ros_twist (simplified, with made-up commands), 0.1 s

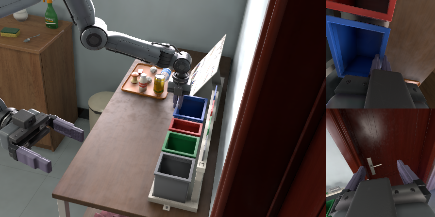R 438 -246 1287, 100 0 -4, 0 -100 0, 94. L 404 513 918, 2 1 -100, -97 -23 -2, 10. Base. Camera 815 -651 1797, -30 75 -59, 90 44 9

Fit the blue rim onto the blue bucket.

right_twist: {linear: {x: 0.000, y: 0.000, z: 0.000}, angular: {x: 0.00, y: 0.00, z: 0.00}}
right_gripper: {position: 0.094}
left_twist: {linear: {x: 0.012, y: -0.001, z: -0.022}, angular: {x: 0.04, y: 0.03, z: -0.03}}
left_gripper: {position: 0.000}
cmd_vel: {linear: {x: 0.000, y: 0.000}, angular: {z: 0.00}}
